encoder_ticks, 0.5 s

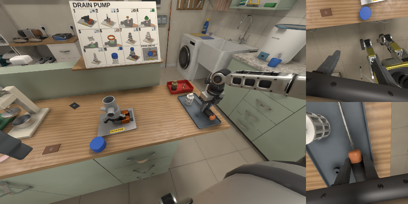R joints 79 79 -99 94 87 -71 21, 393 -454 24, 0 0 -100, -9 -100 0, 29. L joints 106 58 -71 132 -61 108 -128, 279 202 286, 0 0 -100, -46 -89 0, 77. Torso joints 451. Base. Head -20 44. Camera 117 -28 468, 68 -25 -69, -34 -94 0
2951,2943,925,3116,3033,1239,2285,29,3254,2712,1240,3551,1356,3273,596,77,451,0,0,2048,1820,2548

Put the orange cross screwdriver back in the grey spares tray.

2976,2942,886,3116,3039,1257,2285,44,3252,2713,1240,3553,1354,3271,595,77,453,0,0,2048,1821,2547
